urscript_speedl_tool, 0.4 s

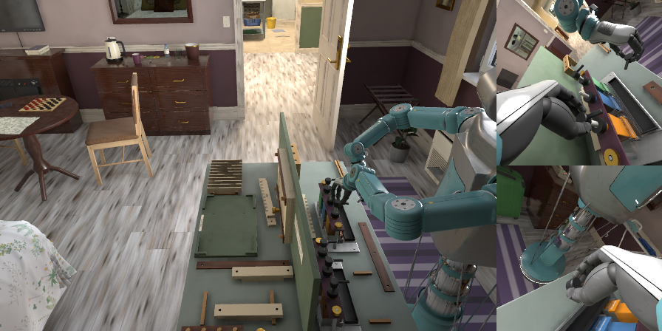R 510 953 1225, -2 100 4, 49 5 -87, 22, tips 15 27 124, 21 63 125, 4 64 126. L 345 854 1067, -12 99 -1, 22 2 -98, 20, tips 14 -28 124, 21 -61 125, 4 -65 125. Base. Camera 1050, -1 54 84, 100 2 0

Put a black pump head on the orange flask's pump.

speedl(in_tool([0.000, 0.000, 0.000, 0.00, 0.00, 0.00]), a=5) # right
rq_move(237) # right
set_thumb([0.000, 0.000, 0.000]) # right
set_index([0.000, 0.000, 0.000]) # right
set_middle([0.000, 0.000, 0.000]) # right
speedl(in_tool([-0.001, -0.002, 0.008, -0.03, 0.17, 0.00]), a=5) # left
rq_move(241) # left
set_thumb([0.003, -0.011, -0.003]) # left
set_index([0.000, 0.008, -0.004]) # left
set_middle([0.000, 0.003, -0.003]) # left
set_base([0.000, 0.000, 0.000])
